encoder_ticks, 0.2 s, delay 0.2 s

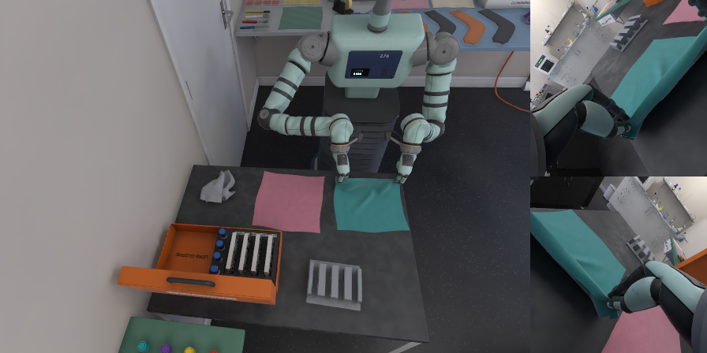R joints 51 40 -50 118 61 -107 98, 481 -94 71, 2 1 -100, 99 11 3, 0, tips 12 31 106, 17 41 105, 2 38 105. L joints 29 11 -21 120 46 -123 69, 473 104 72, 3 0 -100, -99 10 -3, 0, tips 13 -31 105, 18 -42 105, 6 -39 105. Torso joints 243. Base. Camera 1159 -224 1010, -58 -14 -80, -12 99 -8
2625,2506,1485,3394,2740,825,3164,0,12,31,106,17,41,105,2,38,105,2380,2173,1813,3411,2568,644,2834,0,13,-31,105,18,-42,105,6,-39,105,243,0,0,2048

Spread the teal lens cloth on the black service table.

2663,2491,1499,3324,2753,859,3114,0,15,56,94,16,26,98,4,31,101,2434,2185,1832,3355,2589,661,2823,0,15,-54,95,16,-28,98,4,-33,101,243,0,0,2048
